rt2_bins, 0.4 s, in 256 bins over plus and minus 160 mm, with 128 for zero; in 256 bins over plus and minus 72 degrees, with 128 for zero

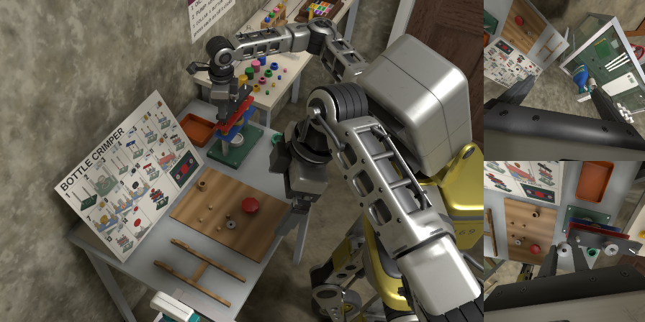R 420 -406 1032, 0 1 -100, -10 -99 -1, 27. L 316 119 1349, 29 -1 -96, 0 100 -1, 110. Base. Camera 386 533 1953, -1 -63 -78, -100 3 0

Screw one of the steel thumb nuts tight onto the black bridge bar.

0 127 108 145 128 128 134 219 128 128 128 128 128 128 0 128 128 128
